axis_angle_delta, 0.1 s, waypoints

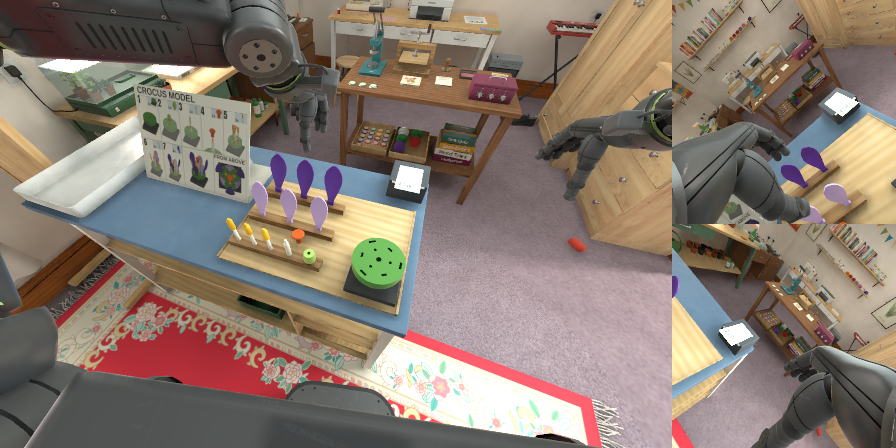R 476 -310 332, 0 0 -100, 100 0 0, 81, tips 13 -10 103, 18 89 104, 3 90 105, -11 90 102, -24 88 86. L 515 95 345, 0 0 -100, -98 19 0, 53, tips 13 -6 105, 20 -71 106, 5 -74 105, -9 -34 56, -18 -33 50. Base. Head 7 52. Camera 128 8 588, 61 7 -79, 12 -99 0

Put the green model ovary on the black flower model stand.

right position: 0.0 0.0 -0.1; rotation: -0.82 -0.48 -0.29 0.1
left position: -3.1 0.6 -7.0; rotation: -0.01 0.01 -1.00 19.4; gripper: 3.9; thumb: 0.0 -0.8 0.0; index: 0.1 0.3 0.0; middle: 0.0 0.4 0.0; ring: 0.0 0.0 0.0; little: 0.0 0.0 0.0
base: 0.0 -0.1 0.0
head: -0.2 0.1
